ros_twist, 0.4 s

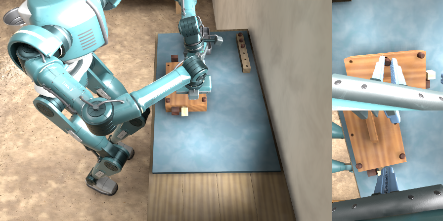R 504 -59 917, -12 32 -94, 94 33 0, 3. L 503 76 902, 26 1 -97, 3 -100 0, 15. Base. Camera 714 -782 1756, -25 58 -77, 94 34 -5

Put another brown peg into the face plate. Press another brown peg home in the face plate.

right_twist: {linear: {x: 0.000, y: 0.000, z: 0.000}, angular: {x: 0.00, y: 0.00, z: 0.00}}
right_gripper: {position: 0.006}
left_twist: {linear: {x: -0.002, y: 0.002, z: -0.022}, angular: {x: 0.00, y: 0.00, z: 0.00}}
left_gripper: {position: 0.007}
cmd_vel: {linear: {x: 0.000, y: 0.000}, angular: {z: 0.000}}
